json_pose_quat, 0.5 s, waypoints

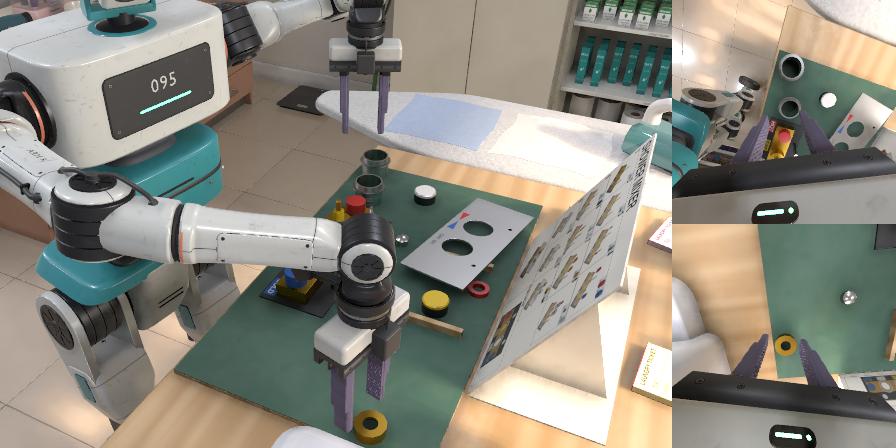R 606 -109 57, -1 0 -100, 3 100 0, 57. L 264 363 171, 0 -1 -100, 79 61 0, 56. Base. Camera 944 -594 762, -50 65 -57, 79 62 0
{"right": {"position": [0.606, -0.109, 0.057], "rotation": [0.004, -0.016, -1.000, 0.001], "gripper": 0.057}, "left": {"position": [0.264, 0.363, 0.171], "rotation": [0.003, 0.440, 0.898, -0.002], "gripper": 0.056}, "base": [0.000, 0.000, 0.000]}

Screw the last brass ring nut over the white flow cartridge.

{"right": {"position": [0.619, -0.104, 0.048], "rotation": [0.000, -0.025, -1.000, 0.001]}, "left": {"position": [0.245, 0.406, 0.171], "rotation": [-0.001, -0.082, 0.997, 0.001]}}
